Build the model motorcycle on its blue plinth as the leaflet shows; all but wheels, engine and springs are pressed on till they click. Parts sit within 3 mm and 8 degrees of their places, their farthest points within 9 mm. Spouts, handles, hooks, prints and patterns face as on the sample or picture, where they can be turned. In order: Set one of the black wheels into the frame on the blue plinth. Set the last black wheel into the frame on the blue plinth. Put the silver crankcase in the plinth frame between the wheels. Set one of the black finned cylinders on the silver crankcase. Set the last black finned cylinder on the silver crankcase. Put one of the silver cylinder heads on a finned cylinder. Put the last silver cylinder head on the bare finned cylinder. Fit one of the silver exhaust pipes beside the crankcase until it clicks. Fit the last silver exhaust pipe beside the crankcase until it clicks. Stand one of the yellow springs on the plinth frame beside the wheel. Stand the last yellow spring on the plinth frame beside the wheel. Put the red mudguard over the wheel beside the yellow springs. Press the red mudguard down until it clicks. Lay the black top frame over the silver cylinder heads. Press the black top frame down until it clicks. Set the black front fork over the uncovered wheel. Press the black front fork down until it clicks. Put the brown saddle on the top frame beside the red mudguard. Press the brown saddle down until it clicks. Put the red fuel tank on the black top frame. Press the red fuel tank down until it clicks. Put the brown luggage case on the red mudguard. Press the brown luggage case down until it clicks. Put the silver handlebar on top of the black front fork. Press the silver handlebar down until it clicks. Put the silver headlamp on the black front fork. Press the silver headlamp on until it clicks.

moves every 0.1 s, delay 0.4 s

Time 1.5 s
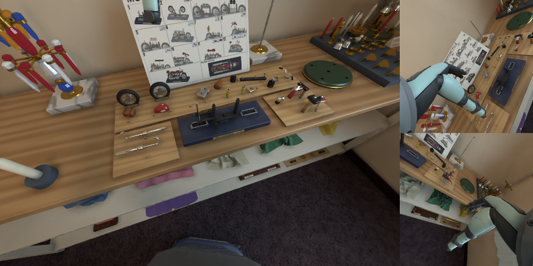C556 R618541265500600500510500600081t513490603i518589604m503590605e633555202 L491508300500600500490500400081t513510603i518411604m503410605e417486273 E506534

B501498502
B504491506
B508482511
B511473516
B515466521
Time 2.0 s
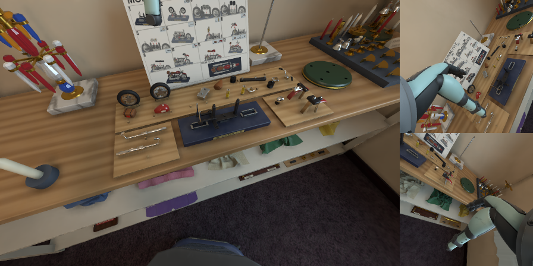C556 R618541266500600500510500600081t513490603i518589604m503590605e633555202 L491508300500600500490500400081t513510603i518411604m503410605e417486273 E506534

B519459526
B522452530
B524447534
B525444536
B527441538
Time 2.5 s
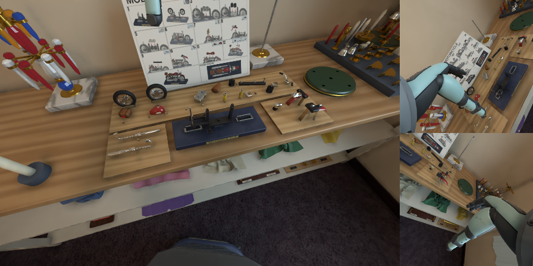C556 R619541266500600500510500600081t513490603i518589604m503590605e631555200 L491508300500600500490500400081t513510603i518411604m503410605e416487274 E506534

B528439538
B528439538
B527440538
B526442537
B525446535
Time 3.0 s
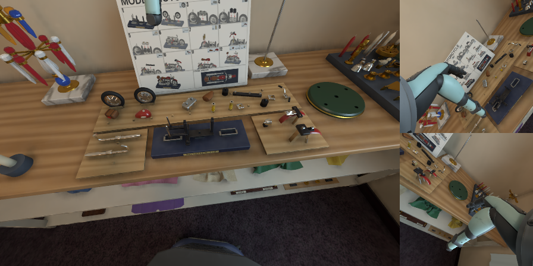C556 R618541266500600500510500600081t513490603i518589604m503590605e630555199 L491508300500600500490500400081t513510603i518411604m503410605e415487274 E506534

B522451531
B519456527
B516464523
B513471519
B510479513
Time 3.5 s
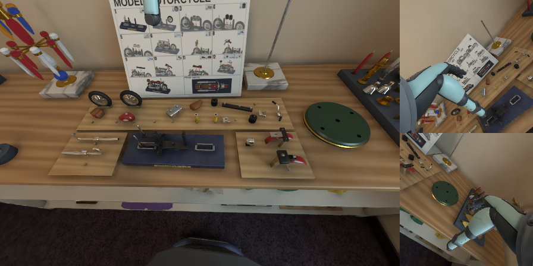C556 R618541266500600500510500600081t513490603i518589604m503590605e630555199 L491508300500600500490500400081t513510603i518411604m503410605e414486273 E506534

B506488508
hold
hold
hold
hold
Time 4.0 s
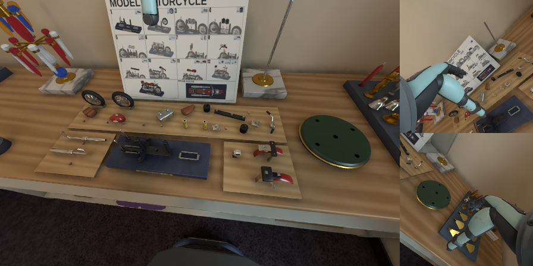C556 R618541265500600500510500600081t513490603i518589604m503590605e632555201 L490508300500600500490500400081t513510603i518411604m503410605e415486272 E506534

hold
hold
hold
hold
R498497498 L498497498
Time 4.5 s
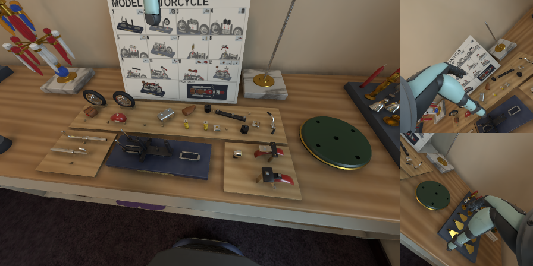C556 R618541266500600500510500600081t513490603i518589604m503590605e633555202 L491508300500600500490500400081t513510603i518411604m503410605e417486273 E506534

R499493498e500489490 L499493498e500492495
R500486497501500500500e499475481 L499486497501500500500e499482489
R499479496e499467478 L498479495e499474487
R498475496e499463481 L498475495e499471487
R499471497e499460484 L499472497e501470487
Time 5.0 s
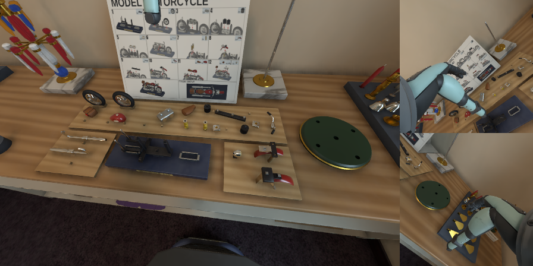C556 R618541266500600500510500600081t513490603i518589604m503590605e633555202 L491508300500600500490500400081t513510603i518411604m503410605e417486273 E506534

R499474499e499463487 L499475500e501473490
R499477501e499466489 L499477501e501475492
R499478500501500500500e499469490 L499478500e501476492
R499478499e499471491 L498479499e501478493
R499480499e499473493 L498481499e500479494
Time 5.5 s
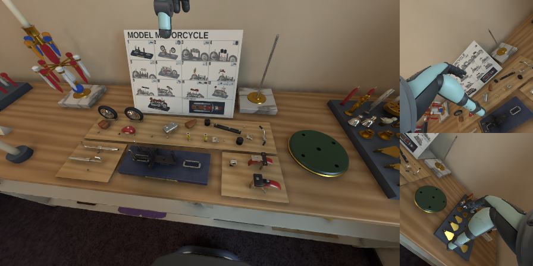C551 R619543273500600500510500599081t513490603i518589604m503590605e633552200 L492510307500600501490501401081t513510603i518411604m503410605e418487274 E506534

R499480499e499472493 L499481500e501479495
R499479499e499471493 L499480500e501479495
R499478500e499470495 L499479500e502479494
R499481500e499473495 L499481500e502480495
R499481500e499474496 L498482500e501481496
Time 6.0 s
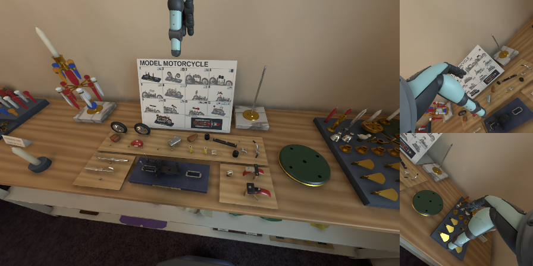C548 R620547281500600501510499599081t513490603i518589604m503590605e633549202 L493514315500600500490500401081t513510603i518411604m503410605e418488277 E506534

R498480500500500500500e499472496 L499481500e501480495
R498481499e499473496 L499482501e502480496
R499483499e499474496 L499484501e502481497
R499488500499500500500e499477496 L499489500e501484498
R499494501e500486498 L498495501499500500500e501492500
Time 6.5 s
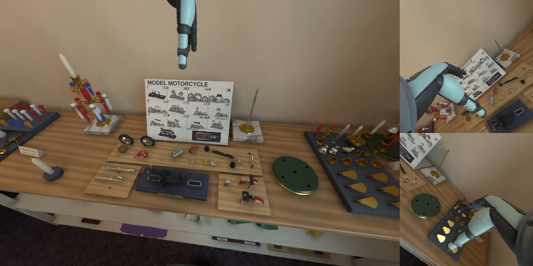C544 R621551289500600501510499599081t513490603i518589604m503590605e634548205 L494518324500600501490500401081t513510603i518411604m503410605e420490281 E506534

R499498501
L499499500
R499497499
hold
hold
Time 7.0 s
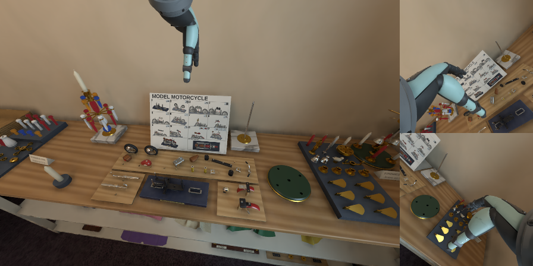C541 R622556295500600499510501599081t513490603i518589604m503590605e634547209 L494524331500600500490499401081t513510603i518411604m503410605e421493286 E506534

hold
Li501500500
Li502500500m501500500
Lm502500500
hold
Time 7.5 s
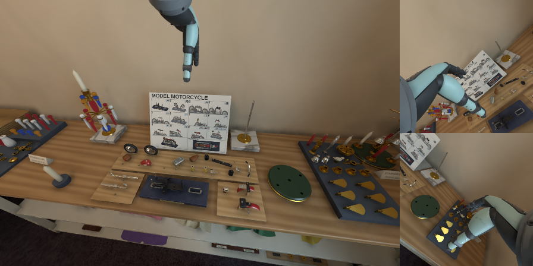C542 R622556295500600499510501599081t513490603i518589604m503590605e634547209 L495523330500600499490499401081t513510603i518411604m503410605e421492285 E506534

hold
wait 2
L488510505t500499500i500503501m500501500
L476523511t500494501i500509501m500507500
L469531515t500489501i500514501m500512500
L465535516t500485501i500512500m500512500
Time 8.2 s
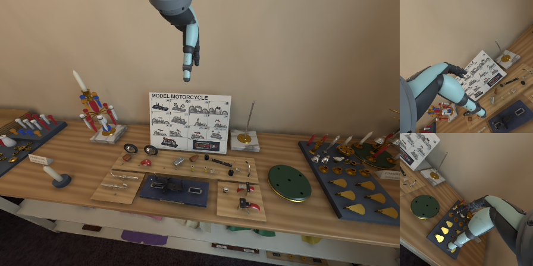C542 R622556295500600499510501599081t513490603i518589604m503590605e634547209 L495523330500600500490499401081t513510603i520411604m505410605e421492285 E506534

L464536516t500487500i500511500m500512500
L465536516t500489500i500511500m500512500
L466536517t500488500i500511500m500512500
L465536517t500488500i500510500m500512500
L464536517501500500500i500506500m500505500
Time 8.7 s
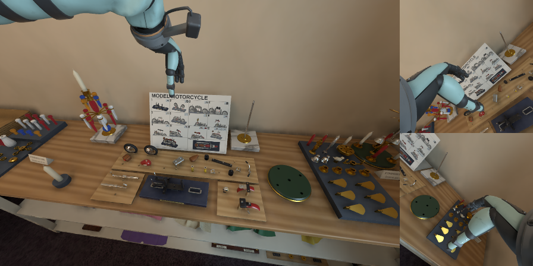C542 R622556295500600499510501599081t513490603i518589604m503590605e634547209 L482537337500600500490500401064t513500605i520425606m505421605e410501287 E506534

L465536517t500497500i500504500m500505500
L465536517t500501500m500501500
L465536516t500494499i500504499m500505499
L465536516t500498500i501500500m500502500
L465536517t500494499i500502499m500503499
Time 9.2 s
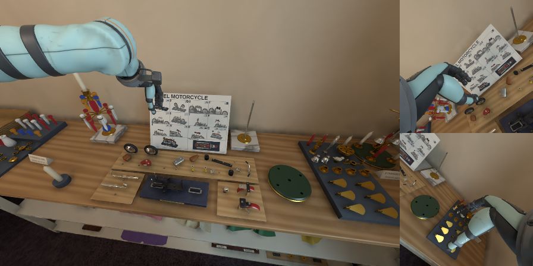C542 R622556295500600499510501599081t513490603i518589604m503590605e634547209 L463558347500600500489500401031t513482605i520440606m505438605e395515286 E506534

L465536517t500501500i500498500m500499500
L465536517
L465537517e495515500
L466536517e497513501
L466536517
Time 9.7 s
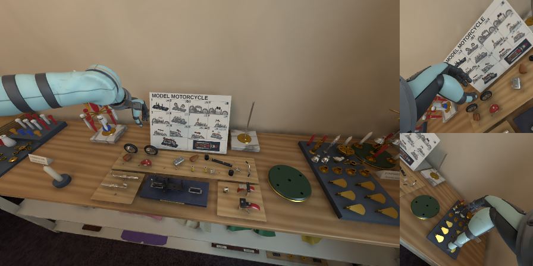C542 R622556295500600499510501599081t513490603i518589604m503590605e634547209 L444579356500600500489500401023t513478604i520443605m505442605e387526283 E506534

L466536517
L466536517
L467535516
L472530514501500500500
L478523511
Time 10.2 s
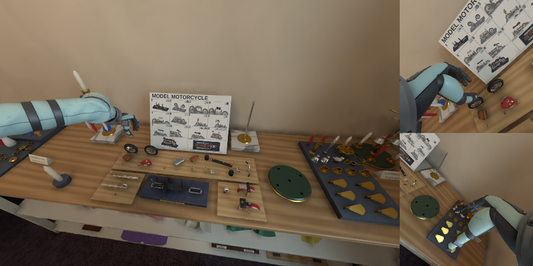C541 R622556295500600499510501599081t513490603i518589604m503590605e634547209 L425600367500600500489500401026t513480604i520441605m505441605e384535283 E506534

L488511506
L497501501
L500498499
hold
hold
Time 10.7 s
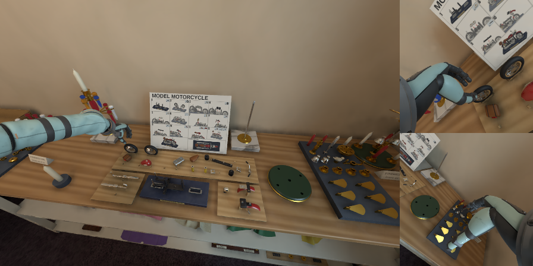C542 R622556295500600499510501599081t513490603i518589604m503590605e634547209 L410617374500600500489500401026t513480604i520441605m505441605e386546287 E506534

hold
L500498499
L500497498
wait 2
L500498499
hold
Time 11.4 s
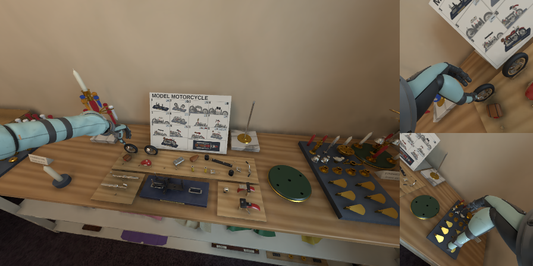C542 R622556295500600499510501599081t513490603i518589604m503590605e634547209 L408619375500600500489500401026t513480604i520441605m505441605e386547287 E506534

L500504500500501500500
L499513501500503500500
L499517501500503500500
L500515500
L500509499
L500503498
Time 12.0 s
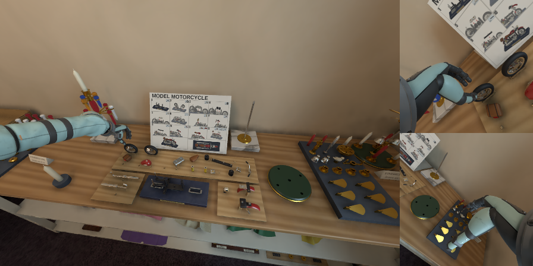C542 R622556295500600499510501599081t513490603i518589604m503590605e634547209 L408621376500600500488500401026t513480604i520441605m505441605e386547287 E506534

hold
hold
hold
Lt500496500i500504500m500504500
L500497499
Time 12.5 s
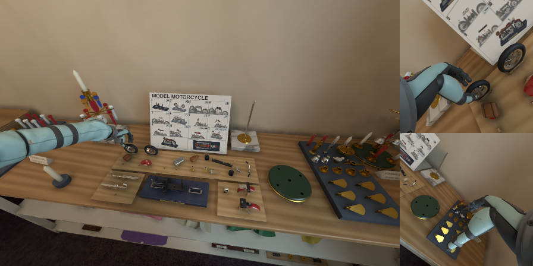C542 R622556295500600499510501599081t513490603i518589604m503590605e634547209 L408627376500600500486500401026t513480604i520441605m505441605e387551289 E506534

Lt500496500i500504500m500504500
Lt500496500i500504500m500504500
Li500504500m500504500
Lt500497500i500504500m500504500
Lt500496500i500505500m500504500
Li500505500m500504500
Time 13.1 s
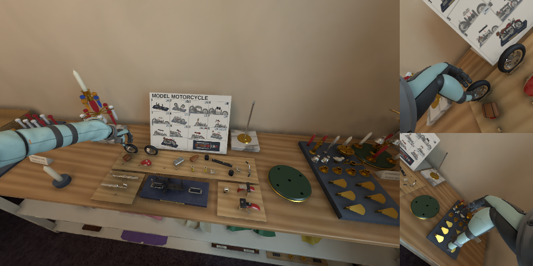C542 R622556295500600499510501599081t513490603i518589604m503590605e634547209 L408627376500600500486500401018t513476604i520445605m505445605e387551288 E506534

Lt500496500i500505500m500504500
Lt499500500i500501500m500505500
Lt500499500i500501500m500501500
Lt500492498i499504499m500502499
hold
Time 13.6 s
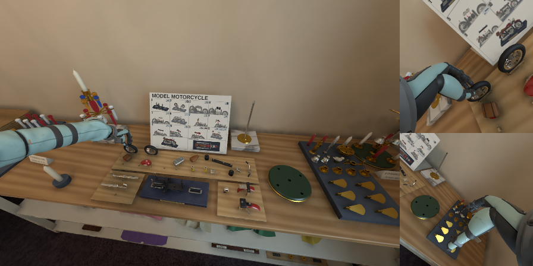C542 R622556295500600499510501599081t513490603i518589604m503590605e634547209 L408627376500600500486500401007t513471604i520452605m505451605e387551288 E506534

Lt501492498i499504499m500503499
Lm500504498
L499496499
L500485499
L503474497e497485496
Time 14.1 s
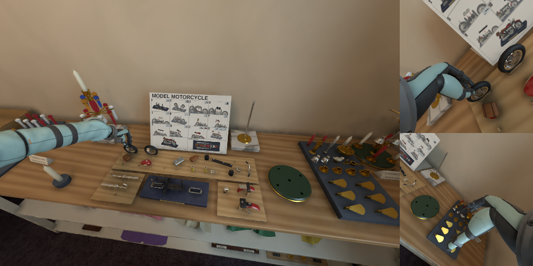C542 R622556295500600499510501599081t513490603i518589604m503590605e634547209 L408626376500600500486500401004t513470605i520454606m505452606e387551289 E506534

L509471493t500496499i500503499m500502500e497481496
L518474487500500499500t499504501i501499500m500498501
L530480480t499499501i501502500m500502501
L539486475499500499500
L542490472t500497500i500502500
L542491472499500499500t501494498i499503499m500503499
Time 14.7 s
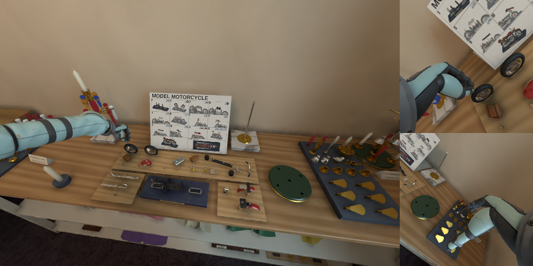C542 R622556295500600499510501599081t513490603i518589604m503590605e634547208 L410618374500600500486500401000t514465603i519456605m505456604e386545287 E506534

L541492473t501489496i498505498m499505497
L526495483499500499500t500496498i499502499m500502499
L508498494t500497499
hold
hold
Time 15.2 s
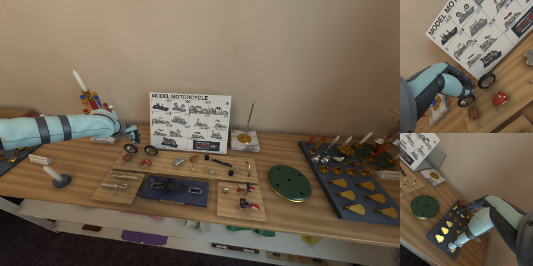C542 R622556295500600499510501599081t513490603i518589604m503590605e634547209 L430611362501600500486500401000t513465604i520457605m506457605e384539284 E506534

L488503506500500500500t500497499m499501499
L476507514t500503500i500496501m500496500
L467510520t500511500i501489501m500488500
L463512523501500501500t500515500i500487500m500485500
L461513524i500488500
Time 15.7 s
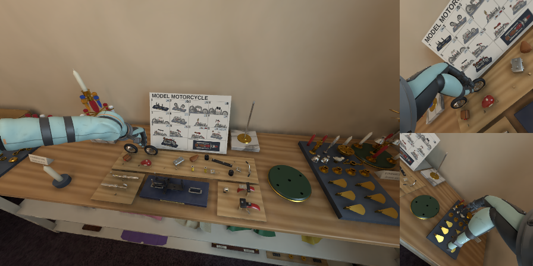C542 R622556295500600499510501599081t513490603i518589604m503590605e634547209 L437610358502600499486499401000t513465604i520458605m506458605e384539284 E506534

L462512524
L468510520
L475507514501500501500
L487503507
hold
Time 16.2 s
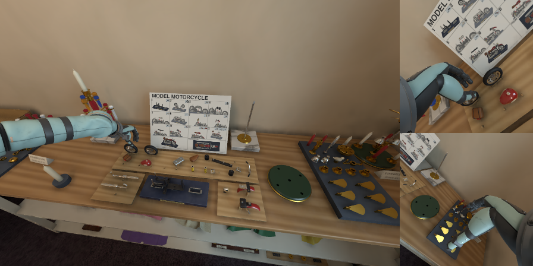C542 R622556295500600499510501599081t513490603i518589604m503590605e634547209 L419616369501600499486499401020t513477604i520445605m505444605e385543285 E506534

hold
L500498499
hold
L500500500
L498508500
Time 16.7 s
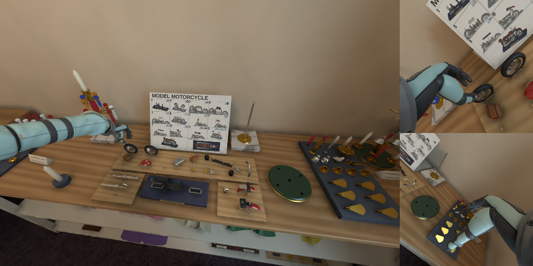C542 R622556295500600499510501599081t513490603i518589604m503590605e634547208 L409620376500600500486500401025t513480604i520442606m505442605e386547287 E506534

L497515500
L498516500
L499512499
L499506499
hold
